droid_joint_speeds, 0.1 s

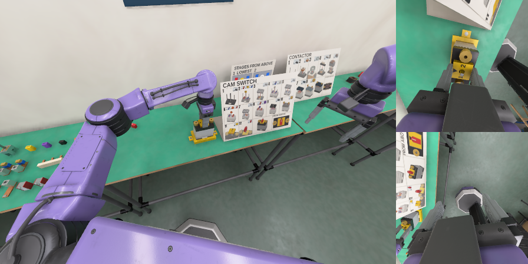R joints 148 61 46 97 76 119 -153, 481 -361 257, 0 0 -100, -64 -76 0, 94. L joints 96 18 88 71 -48 -112 25, 578 59 119, -1 1 -100, -90 -43 0, 43. Torso joints 727. Base. Camera 126 12 587, 63 10 -77, 16 -99 0

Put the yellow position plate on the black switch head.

[-0.01, -0.01, 0.00, -0.01, 0.01, -0.01, 0.00, 0.00, -0.02, -0.03, -0.01, -0.06, -0.03, 0.02, -0.04, 0.65, 0.000, 0.000, 0.000, 0.00]
